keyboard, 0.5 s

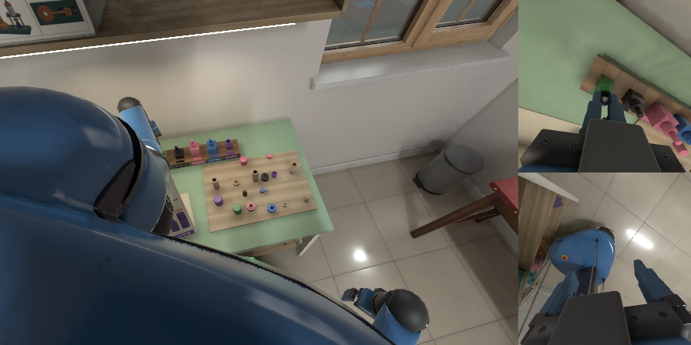R 304 760 -13, 0 100 0, 82 0 -57, 94. L -448 770 583, 0 100 -1, 85 0 53, 15. Base. Head 30 59. Camera 891, 0 86 51, 100 0 0

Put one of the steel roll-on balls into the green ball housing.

L> f10 z14
